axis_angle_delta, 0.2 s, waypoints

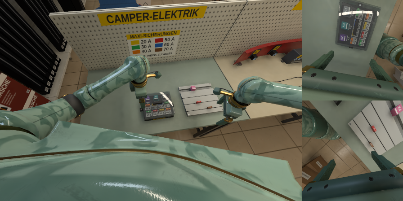R 345 -295 171, 0 1 -100, 99 -14 0, 110. L 361 108 190, 1 -1 -100, -95 -30 -1, 110. Base. Camera 82 12 686, 47 8 -88, 17 -99 0

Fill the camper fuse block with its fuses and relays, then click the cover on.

right position: 0.0 -0.1 0.0
left position: -1.2 2.7 -0.1; rotation: 0.58 0.81 -0.04 0.6
base: 0.0 0.0 0.0
